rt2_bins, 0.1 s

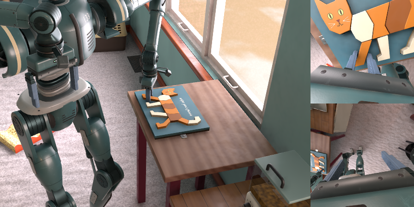R 386 -250 494, 0 0 -100, 0 -100 0, 110. L 81 421 31, 0 0 -100, 50 -87 0, 29. Base. Camera 1172 -713 1070, -56 61 -56, 72 69 3

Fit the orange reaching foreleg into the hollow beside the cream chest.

0 128 128 128 128 128 128 0 128 128 130 128 128 128 169 128 128 128
